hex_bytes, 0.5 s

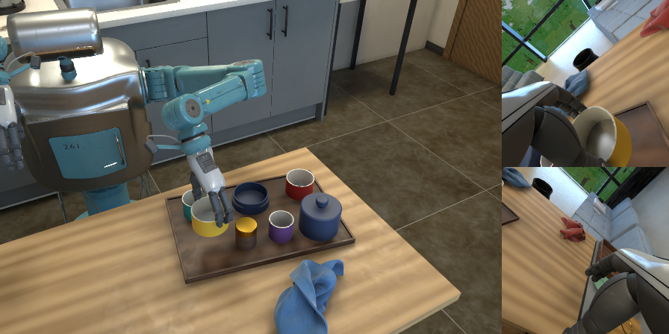R -495 575 781, 0 100 0, 31 0 -95, 96, tips 15 -12 123, 21 106 124, 4 106 125. L -83 692 718, 0 100 0, -63 0 78, 76, tips 15 0 125, 21 -91 126, 4 -91 125. Base. Camera 823, 1 62 78, 100 -1 0

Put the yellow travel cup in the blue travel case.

8008008008008008000008008008008008008008008008002BA9E37B87FE7FC6E05C0800800800800800800800800800800800800
